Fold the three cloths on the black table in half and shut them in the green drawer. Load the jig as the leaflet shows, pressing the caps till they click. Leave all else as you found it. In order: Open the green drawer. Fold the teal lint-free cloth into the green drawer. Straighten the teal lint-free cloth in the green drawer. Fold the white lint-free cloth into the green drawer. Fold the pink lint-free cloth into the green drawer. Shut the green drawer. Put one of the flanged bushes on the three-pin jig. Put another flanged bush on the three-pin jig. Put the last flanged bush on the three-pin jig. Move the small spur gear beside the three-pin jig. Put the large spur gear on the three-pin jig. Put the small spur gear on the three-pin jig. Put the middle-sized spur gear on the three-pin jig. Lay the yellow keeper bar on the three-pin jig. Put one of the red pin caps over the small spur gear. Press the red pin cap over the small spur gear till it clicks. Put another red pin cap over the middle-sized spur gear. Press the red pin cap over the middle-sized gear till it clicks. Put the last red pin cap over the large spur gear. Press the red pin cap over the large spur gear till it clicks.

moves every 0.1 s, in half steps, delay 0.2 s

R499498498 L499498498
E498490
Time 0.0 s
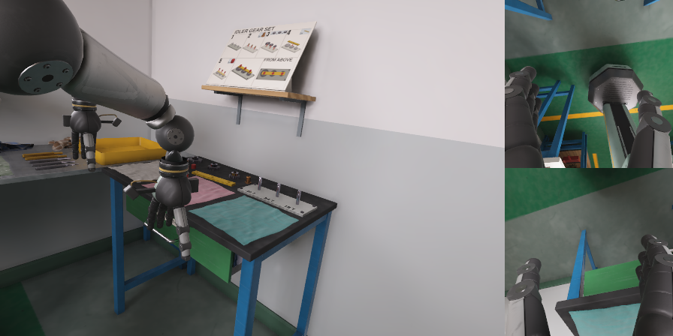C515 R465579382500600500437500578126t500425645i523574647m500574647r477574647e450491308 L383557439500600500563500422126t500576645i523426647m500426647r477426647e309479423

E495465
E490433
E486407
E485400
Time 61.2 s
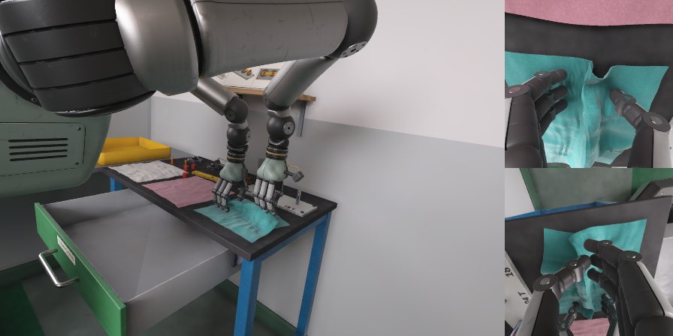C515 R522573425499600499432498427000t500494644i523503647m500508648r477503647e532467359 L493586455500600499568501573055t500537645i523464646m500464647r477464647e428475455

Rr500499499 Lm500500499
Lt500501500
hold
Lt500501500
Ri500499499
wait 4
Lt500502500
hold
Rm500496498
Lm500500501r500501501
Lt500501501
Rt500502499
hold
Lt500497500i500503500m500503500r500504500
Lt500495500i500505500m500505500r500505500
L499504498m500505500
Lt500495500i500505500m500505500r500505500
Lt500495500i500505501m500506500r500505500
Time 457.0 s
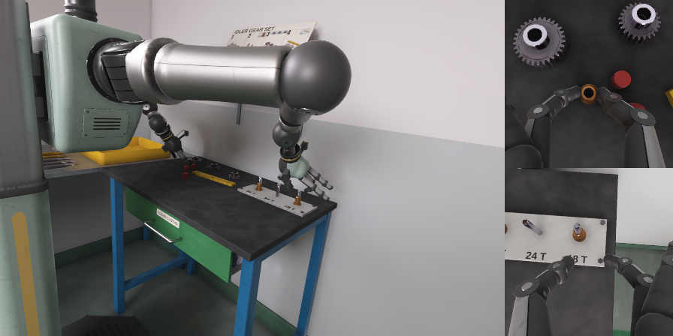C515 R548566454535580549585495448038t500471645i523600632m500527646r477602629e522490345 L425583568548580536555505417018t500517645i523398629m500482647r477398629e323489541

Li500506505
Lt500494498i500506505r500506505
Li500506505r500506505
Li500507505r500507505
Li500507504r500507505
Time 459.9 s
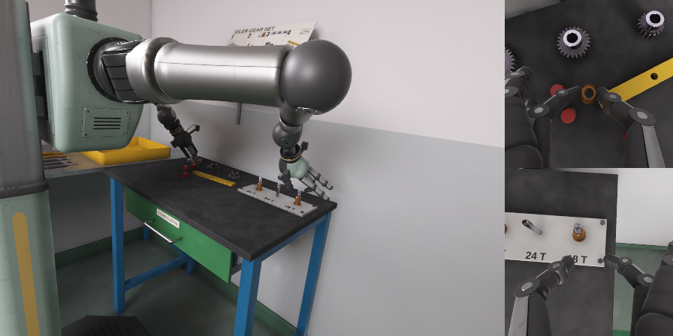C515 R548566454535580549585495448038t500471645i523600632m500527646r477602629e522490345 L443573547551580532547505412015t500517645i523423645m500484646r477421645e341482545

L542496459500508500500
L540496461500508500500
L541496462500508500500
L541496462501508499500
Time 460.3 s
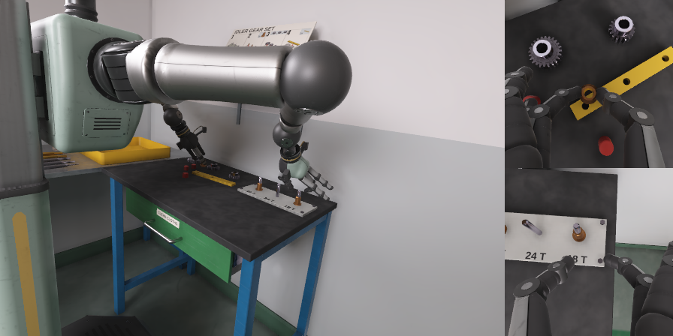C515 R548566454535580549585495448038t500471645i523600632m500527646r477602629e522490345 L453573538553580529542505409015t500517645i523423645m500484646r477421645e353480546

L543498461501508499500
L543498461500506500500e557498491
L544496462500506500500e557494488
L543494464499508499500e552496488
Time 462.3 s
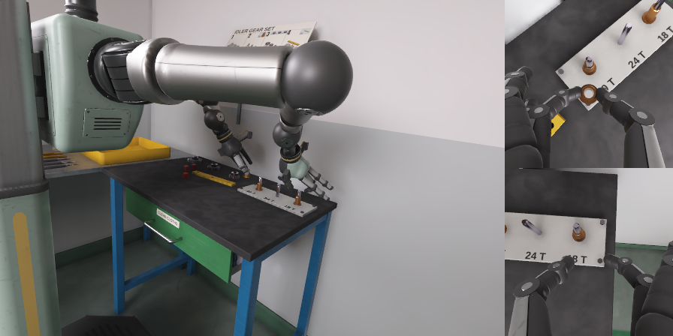C515 R548566454535580549585495448038t500471645i523600632m500527646r477602629e522490345 L504567498559580511510506401015t500517645i523423645m500484646r477421645e405479529

L547496474500512500500
L549496477500512500500
L552498480500512500500
L553500484499512499500
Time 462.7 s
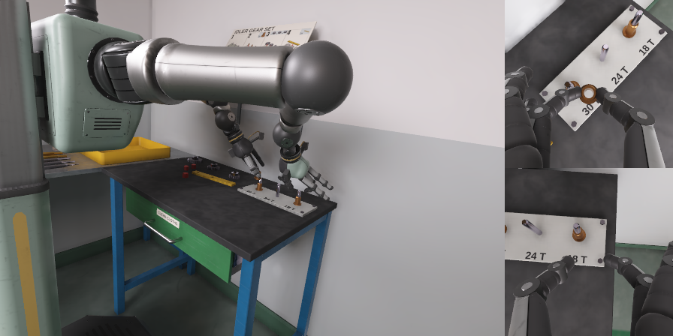C515 R548566454535580549585495448038t500471645i523600632m500527646r477602629e522490345 L515566491560580506502505400015t500517645i523423645m500484646r477421645e412480523

L552500488500510497500t500493497m500509497
L547498492501510499500
L540498493500508500500
L529500496500506500500
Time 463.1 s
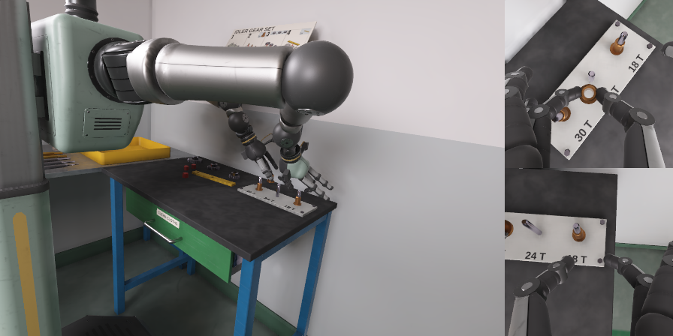C515 R548566454535580549585495448038t500471645i523600632m500527646r477602629e522490345 L528567488560580500493505400015t500517645i523423645m500484646r477421645e419483516

L514500498
hold
L497496500500500497500
hold
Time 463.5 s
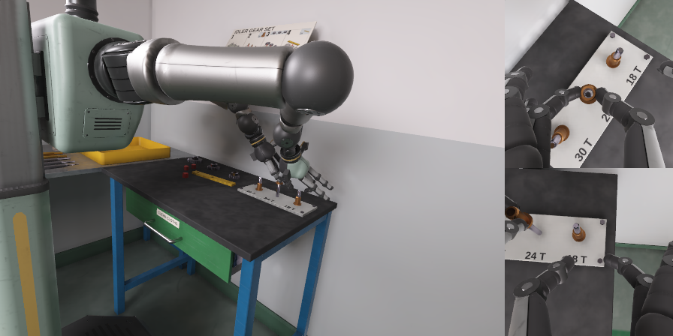C515 R548566454535580550585495448038t500471645i523600632m500527646r477602629e522490345 L535567487560580497488505401015t500516644i523423645m500484646r477421645e424484511

hold
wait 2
L496498501
hold
hold
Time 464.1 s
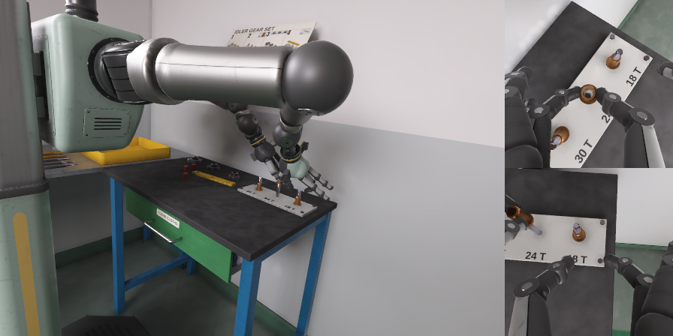C515 R548566454535580550585495448038t500471645i523600632m500527646r477602629e522490345 L535567487561579497488506401015t500516644i523423645m500484646r477421645e423485511

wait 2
L494498500
L493500501
L494504500
L496508498
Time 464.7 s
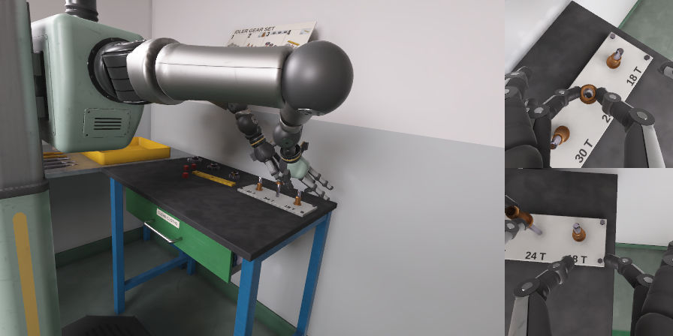C515 R548566454535580550585495448038t500471645i523600632m500527646r477602629e522490345 L534567487561579497488506401015t500516644i523423645m500484646r477421645e423485511

L497508500
L497508500
L497508500
L497510500
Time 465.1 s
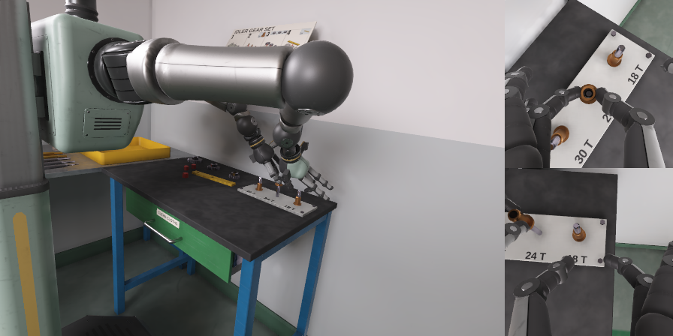C515 R548566454535580550585495448038t500471645i523600632m500527646r477602629e522490345 L534569487561579497489506401015t500516644i523423645m500484646r477421645e423486511

L496510498
L496508498
L497508500
L497508500
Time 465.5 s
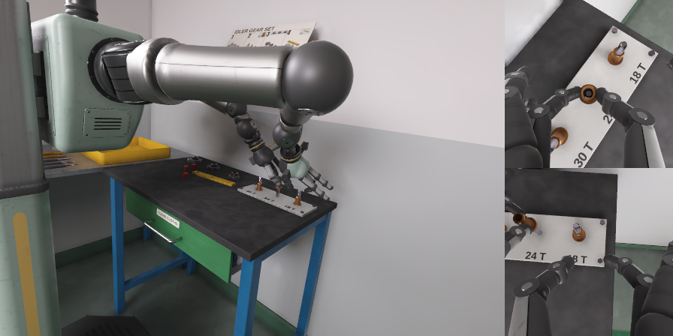C515 R548566454535580550585495448038t500471645i523600632m500527646r477602629e522490345 L534572487561579497488506401015t500516644i523423645m500484646r477421645e423487511

L497508500500500500500
L497508500
L497508500
L497508500
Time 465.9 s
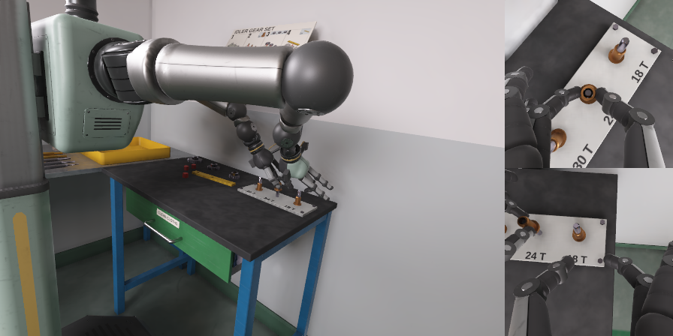C515 R548566454535580550585495448038t500471645i523600632m500527646r477602629e522490345 L534574487561580497488506401015t500516644i523423645m500484647r477421645e424489511

L497508500
L496508498
L496508498
L497508500
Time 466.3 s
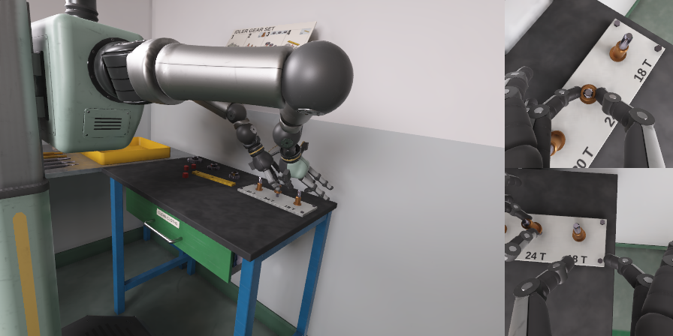C515 R548566454535580550585495448038t500471645i523600632m500527646r477602629e522490345 L534576487560580497488506401015t500516644i523423645m500484647r477421645e424490511

L497510500
L497508500
L497508500
L497506500
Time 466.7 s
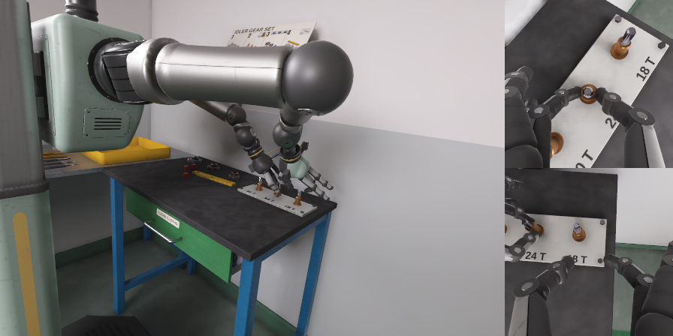C515 R548566454535580550585495448038t500471645i523600632m500527646r477602629e522490345 L534579487560580497488506401015t500516644i523423645m500484647r477421645e424492510

hold
hold
hold
Lt500497499m500505498
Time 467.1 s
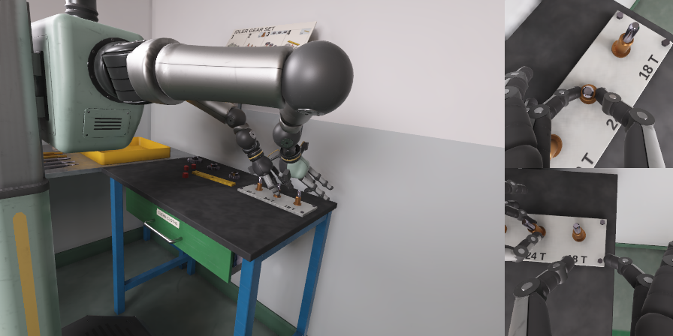C515 R548566454535580550585495448038t500471645i523600632m500527646r477602629e522490345 L534581487560580497488506401015t500516644i523423645m500484647r477421645e424493510

Lt500501500m500501500
Lm500499500
Lt500501500
Lt500501500m500499500
Lt500501500i500498499m500499500r500498499
Lt500505500i500494497m500495500r500495497
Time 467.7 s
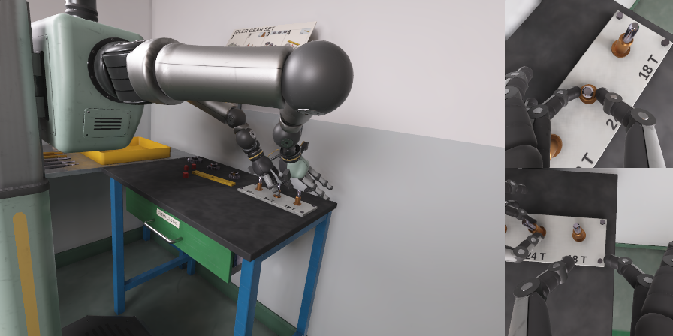C515 R548566454535580550585495448038t500471645i523600632m500527646r477602629e522490345 L534581487560580497488506401019t500518645i523423645m500482647r477421645e424493510

Lt500509500i500485492m500492500r500487492
Lt500509500i500485492m500492500r500484490
Li500484490r500487491
Lt500504500r500489492
Li500492494r500493494
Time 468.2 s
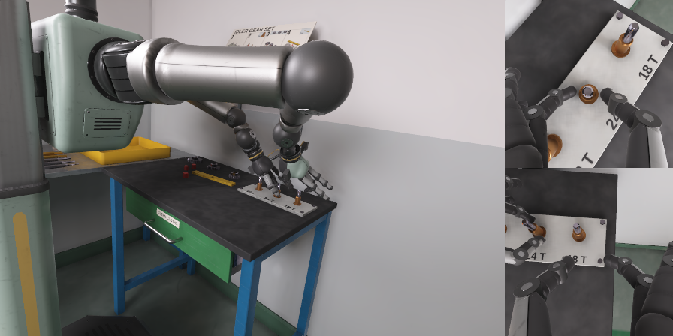C515 R548566454535580550585495448038t500471645i523600632m500527646r477602629e522490345 L534581487560580497488506401033t500526645i523409638m500475647r477407637e424493510

Li500494496r500494495
hold
Li500498498
hold
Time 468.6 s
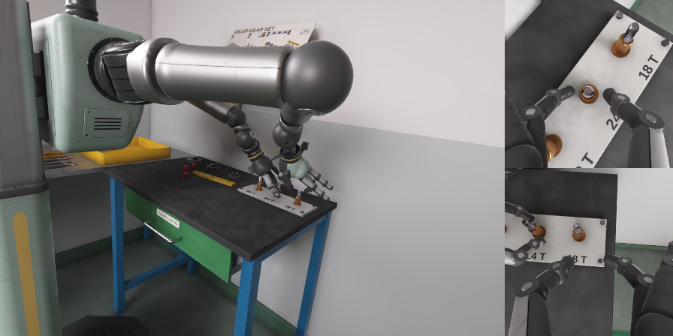C515 R548566454535580550585495448038t500471645i523600632m500527646r477602629e522490345 L534581487560580497488506401037t500528645i523400631m500473647r477399631e424493510

hold
L496486498
L496472498
L496456501
L491450502499500501500
L480454505499496501500
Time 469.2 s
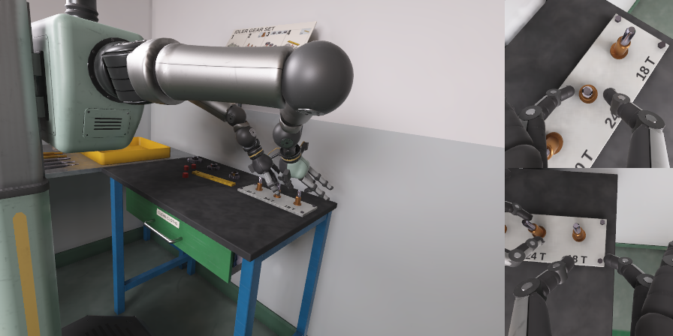C515 R548566454535580550585495448038t500471645i523600632m500527646r477602629e522490345 L534579487561580497488506401038t500528645i523398629m500473647r477398629e424491511

L467464506500492500500
L444474510500488500500
L431480517500486500500
L430488524500486500500
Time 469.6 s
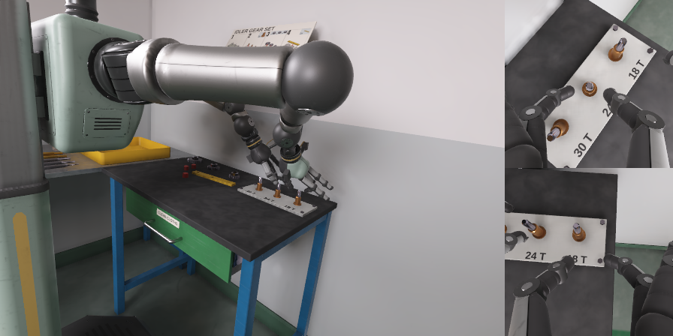C515 R548566454535580550585495448038t500471645i523600632m500527646r477602629e522490345 L530569488560580499491505401038t500528645i523398629m500473647r477398629e421484514

L436494528500488500500
L440498533500488500500
L445500534500488500500t500501500m500499499
L444500537501486501500t500505500m500495499
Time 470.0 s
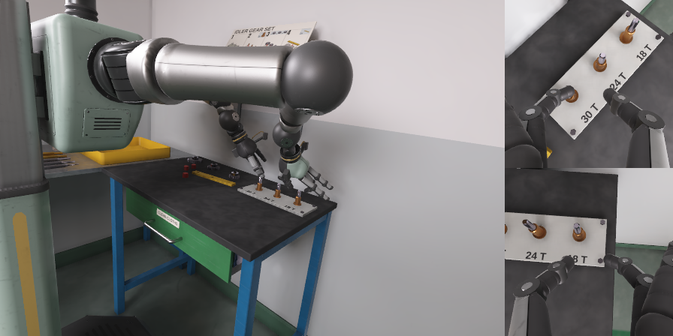C515 R548566454535580550585495448038t500471645i523600632m500527646r477602629e522490345 L517566492560580504501505400038t500528645i523398629m500473647r477398629e412480523

L444500537501486501500t500507500m500493500
L444500537500488500500
L444500540500488500500
L446500541499488501500
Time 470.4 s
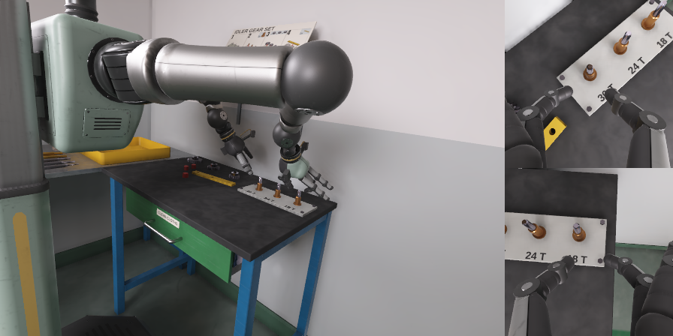C515 R548566454535580550585495448038t500471645i523600632m500527646r477602629e522490345 L504566500559580511512506401044t500531645i523398629m500470646r477398629e404479530

R496498501 L446500541500488500500
R490498507 L444502543500488500500
R480496513500498500500t500498500m500502500 L446502544500488500500
R465494524500496500500t500494500m500505500 L447502548500488500500
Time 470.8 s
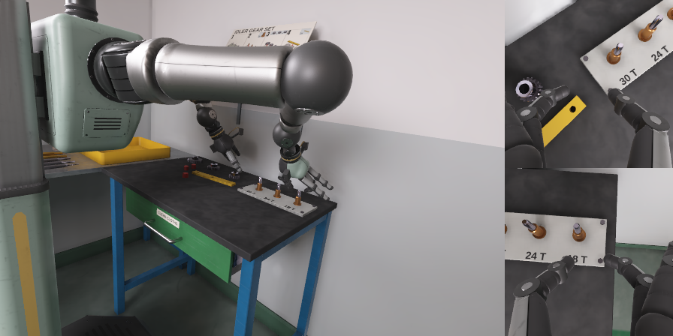C515 R548566454535580550585495448038t500471645i523600632m500527646r477602629e522490345 L494567509558580516520505402051t500535645i523398629m500467647r477398629e393478536

R453494532500496500500t500493500m500506500e518482540 L447502548500486500500
R447494540499496499500m500505500e520474555 L451502547500486500500
R444494546499494499500 L451502547500488500500
R443496547500494500500 L451502550500488500500
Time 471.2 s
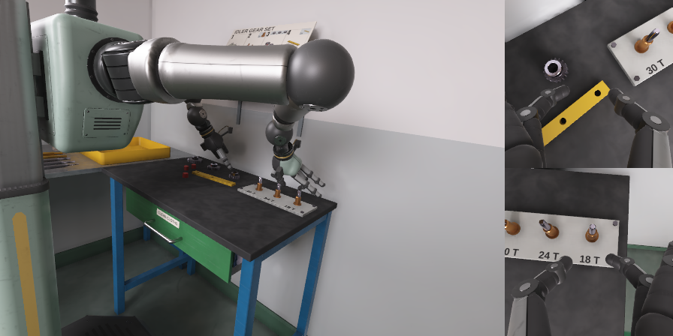C515 R541566459534580550586496449046t500468645i523600632m500531646r477602629e524488351 L481567520556580522530505405051t500535645i523398629m500467647r477398629e383478541

R444494548500494500500 L454500547500488500500e456496511
R447496548500494500500 L455500549500488500500e459494508
R448498550500494500500 L457500550500488500500
R449498551500494500500 L458502552500490500500
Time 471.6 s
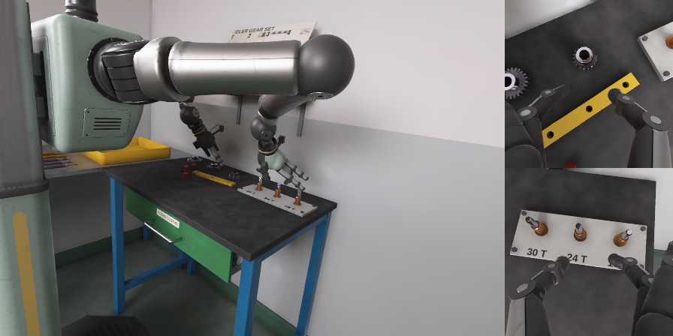C515 R529565470532580551588495453051t500465645i523600632m500533646r477602629e529483365 L470568531554580527539505408051t500535645i523398629m500467647r477398629e372478544

R451496553500494500500e503478581 L459502553500490500500
R452498554500494500500 L459502553500490500500
R454498556500494500500 L459500553501492501500
R456500556500494500500 L461500552501490501500
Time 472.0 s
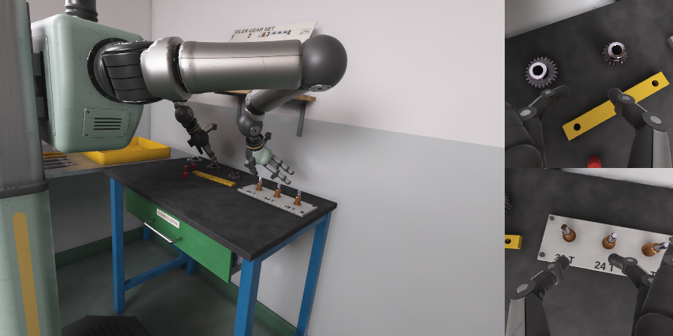C515 R519565482530580553590495457051t500465645i523600632m500534646r477602629e530479382 L461569543551580531547505412051t500535645i523398629m500467647r477398629e361478545

R458502557500494500500 L462500553500490500500
R458502560500492500500 L462502553500490500500
R460504560500492500500 L462502553500490500500
R462506562500494500500e480500573 L463502555500490500500
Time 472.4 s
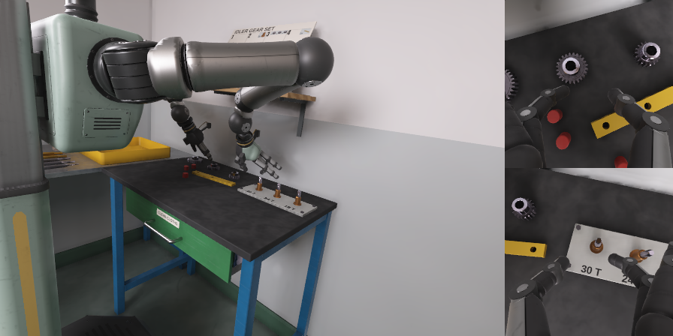C515 R510565493527580554592495461051t500465645i523600632m500534646r477602629e529477400 L454569553549580535552505415051t500535645i523398629m500467647r477398629e351479546

R462506562500494500500e477500570 L463502555501492499500
R465508562500494500500e476506565 L465502554501492499500
R466508561503494500500e476510560 L466502555500490500500
R469508561503494500500 L469502555500490500500
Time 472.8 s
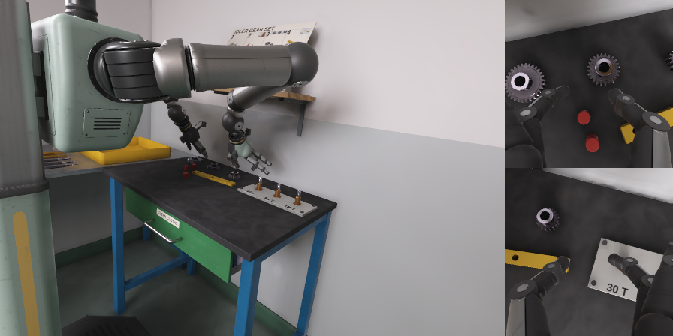C515 R500567509524580555594494466051t500465645i523600632m500534646r477602629e525476416 L445570567546580539559505419051t500535645i523398629m500467647r477398629e343481545

R473510560500494500500 L469502552500490500500
R473514560500494500500 L468506554500490500500
R477514558500494500500 L471506554500490500500e493500498
R485520555 L475510550501492501500
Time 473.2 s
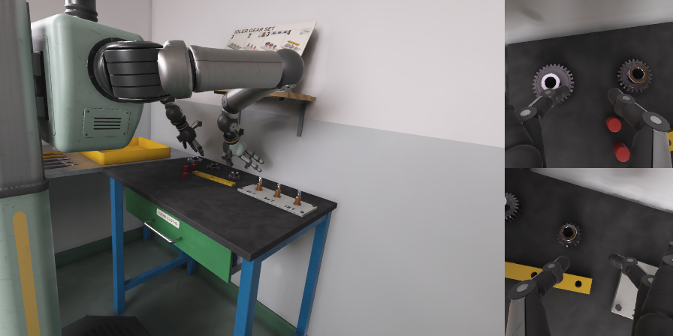C515 R494569522522580556595495470052t500465645i523600632m500534646r477602629e519479428 L438571579544580541564505423051t500535645i523398629m500467647r477398629e337482545

R492524548503498500500 L482512543503492500500
R496520534503498500500 L487514531500494500500
R498512521 L492506521500496500500
R500504508 L497502508
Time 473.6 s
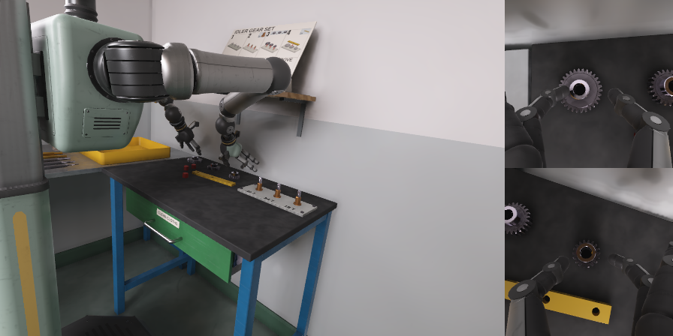C515 R490574536520580557596495474052t500465645i523600632m500534646r477602629e513483438 L431574592540580545569505428051t500535645i523398629m500467647r477398629e336483545

R500500500
L500496497
L500496497
hold
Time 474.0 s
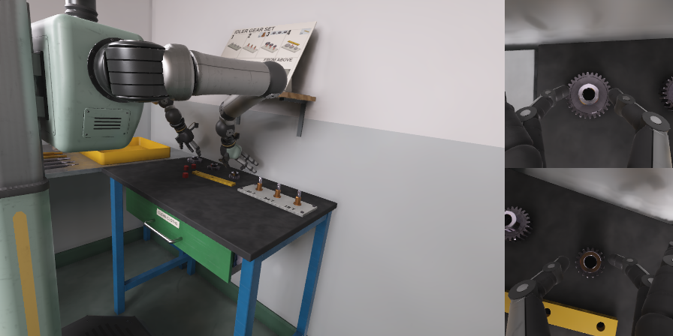C515 R489576539520580557596495474052t500465645i523600632m500534646r477602629e511485440 L430576595539580545571505429051t500535645i523398629m500467647r477398629e336484545

hold
L502498496
R502500496
hold
hold
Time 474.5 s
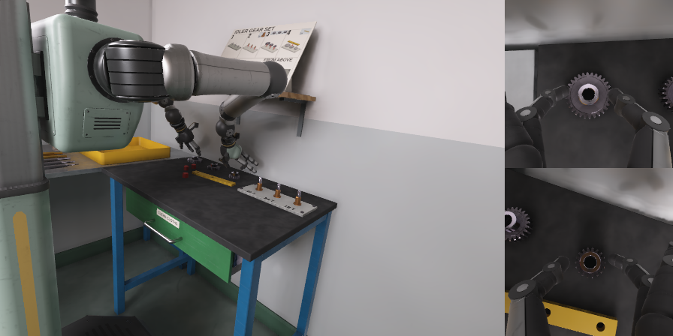C515 R490576539520580557596495474052t500465645i523600632m500534646r477602629e511485440 L431576595539580545571505429051t500535645i523398629m500467647r477398629e336484545

hold
L500498497
R500500497 L500500497
R501504499500498503500 L499504499499500499500
R503508497 L499508499
R503510497 L499508499500500497500
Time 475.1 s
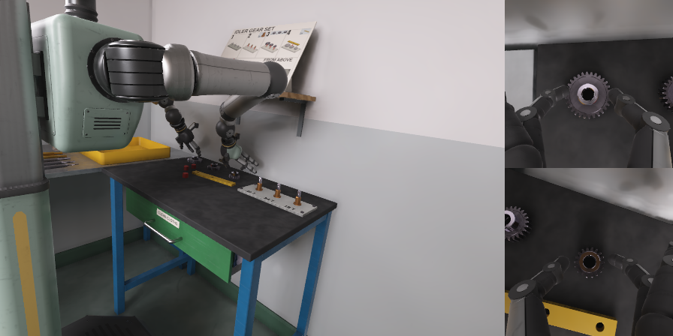C515 R490576539519580557596495474052t500465645i523600632m500534646r477602629e512485440 L431576595539580545571505429051t500535645i523398629m500467647r477398629e336484545

R501510499501500501500 L499508499500500497500
R501508499 L497510497499500499500
R500508497501500501500 L500510497
R500508497 L500508497
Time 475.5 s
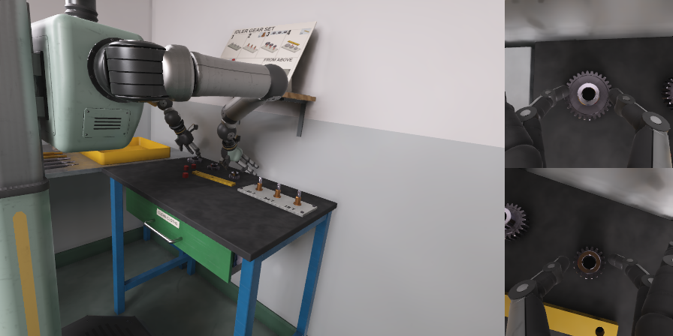C515 R490579539518580557597496475052t500465645i523600632m500534646r477602629e512486440 L430578595541580545571503429051t500535645i523398629m500467647r477398629e336486545

R502510496 L500508497
R500510497 L500508497
R500510497 L500508497
R500506497 L500506497
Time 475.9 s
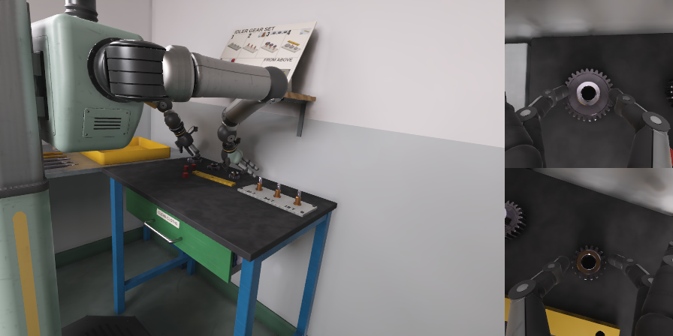C515 R490581539517580558597497475052t500465645i523600632m500534646r477602629e512488440 L430581595541580544571503429051t500535645i523398629m500467647r477398629e336487545

R500504497 L500504497
hold
R500496497 L500498497
Lt500502501
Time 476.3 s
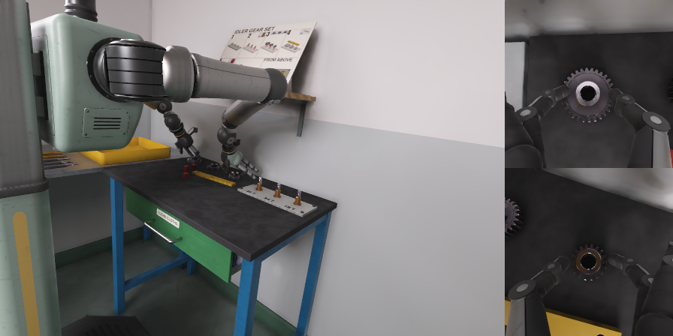C515 R490583539517580558597497475052t500465645i523600632m500534646r477602629e512489440 L430582595541580544571503429051t500535645i523398629m500467647r477398629e336488545

L500498497
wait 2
Lt500499500
Rt500503500i500503497m500498500 Lt500497500m500503500
R499498499i500502498m500496500 Lt500497499m500504499
Rt500501500i500503497m500500501 Lt500499500m500501500
R500500497t500501500i500503497m500499500 Lt500498500m500502500
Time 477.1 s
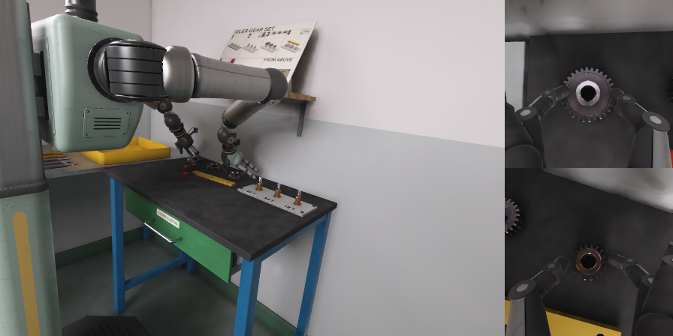C515 R490583539517580558597497475051t500465645i523600632m500533646r477602629e512489440 L430582595541580544571503429052t500536645i523398629m500467647r477398629e337488545

Rt500501500m500499500 L499498499t500494499i500502502m500507499r500503502
Rm500499500 Lt500491498i500504504m500512497r500506505
Rt500504499i500503497m500494499r500499501 Lt500489498i500506505m500514497r500506505
Rt500501500i500504497m500499500r500501500 Li500506505r500506505
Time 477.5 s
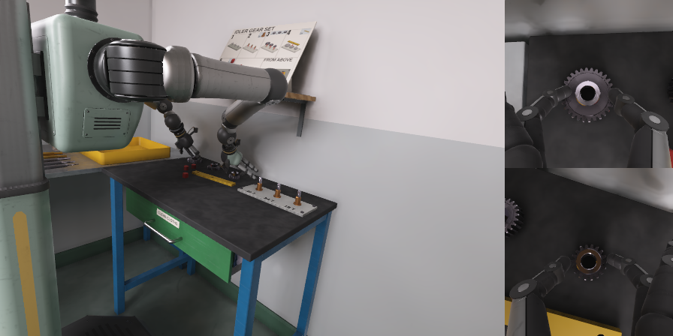C515 R490583539517580558597497475048t500466645i523599632m500532647r477602629e512489440 L430582595541580544571503429047t500535645i523398629m500470646r477398630e337488545

Rt500501500m500499500 Lt500490498i500506505r500506505
Rt500505499i500503498m500494499r500498501 Li500507505r500507505
Rt500502500i500502498m500498500r500499500 Li500507505r500507504
Rm500500501 Lt500488498i500507504m500513497r500507504
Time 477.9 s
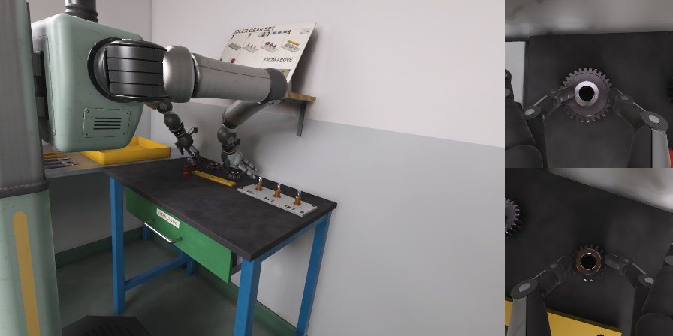C515 R490583539517580558597497475043t500468645i523601631m500529646r477603629e512489440 L430582595541580544571503429042t500533645i523404635m500474646r477405636e336488545

Rt500503500i500499500m500496500r500503498 Li500507504r500507504
Rt500507499i500498502m500490498r500501499 Li500507504r500507504
Rt500500501i500502498m500499500r500504496 Li500507504r500507504
Rt500499500m500499500
